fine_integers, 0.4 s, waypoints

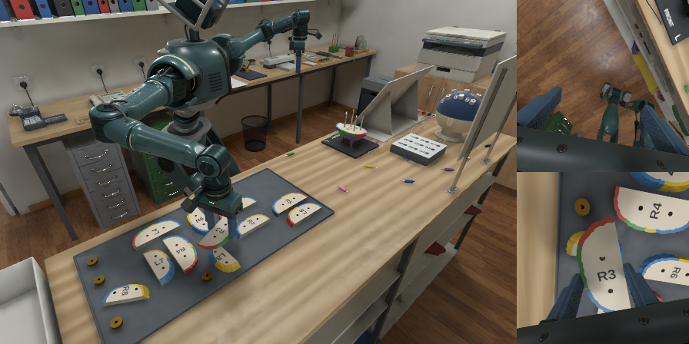R 364 -574 92, 0 -1 -100, -98 18 0, 56. L 368 331 284, 0 0 -100, 19 -98 0, 110. Base. Camera 638 -1068 642, -27 79 -56, 95 31 -2
36430,-57400,9154,20108,-24051,155,5563,36798,33102,28411,-31265,-2985,-29,11000,0,0,0

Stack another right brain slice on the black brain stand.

41090,-43504,12284,23166,-21252,13,4619,36789,33112,28405,-31272,-2985,-34,11000,1,3,0
